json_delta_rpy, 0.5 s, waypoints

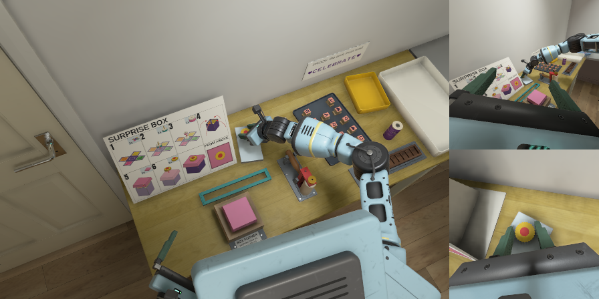R 665 -466 35, 61 5 -79, 8 -100 0, 43. L 419 -3 366, 38 -92 -11, -88 -33 -33, 110. Camera 267 72 1236, 30 -32 -90, -70 -71 2

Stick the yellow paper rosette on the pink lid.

{"right": {"position": {"x": -4.3, "y": 1.4, "z": 14.0}, "rotation": {"roll": -0.1, "pitch": 0.0, "yaw": -0.1}, "grip": 0.33}, "left": {"position": {"x": 0.1, "y": 0.0, "z": 0.0}, "rotation": {"roll": 0.0, "pitch": 0.2, "yaw": 0.0}}}
